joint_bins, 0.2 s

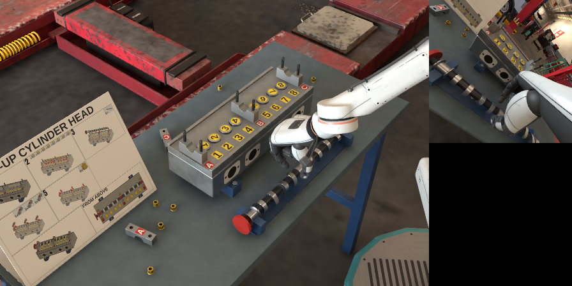R joints -14 6 120 -58 57 60, 549 13 72, -19 -10 -98, 79 -61 -9, 21, tips 21 36 177, 21 96 177, 9 62 106, -14 57 93, -30 56 85. Torso joints 416. Base. Camera 691 1104 1178, 5 -73 -68, -100 -7 0

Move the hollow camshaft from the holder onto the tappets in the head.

129 132 131 126 122 135 29 128 133 128 128 125 128 128 128 127 128 128 128 128 128 128 128 128 128 128
